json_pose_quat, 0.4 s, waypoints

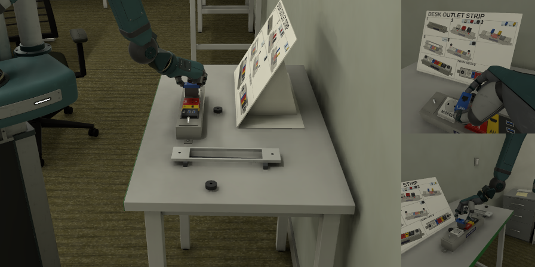R 30 591 945, -47 39 -79, 64 77 0, 26, tips 15 18 124, 15 74 126, 6 45 63. Base. Camera 1156 -211 1536, -71 52 -48, 60 80 -2
{"arm": {"position": [0.030, 0.591, 0.945], "rotation": [0.303, -0.319, -0.891, -0.110], "gripper": 0.026, "thumb": [0.015, 0.018, 0.124], "index": [0.015, 0.074, 0.126], "middle": [0.006, 0.045, 0.063]}, "base": [0.000, 0.000, 0.000]}

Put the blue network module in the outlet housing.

{"arm": {"position": [0.028, 0.592, 0.935], "rotation": [0.302, -0.320, -0.891, -0.111], "gripper": 0.011, "thumb": [0.016, 0.025, 0.123], "index": [0.016, 0.066, 0.124], "middle": [0.006, 0.045, 0.064]}}
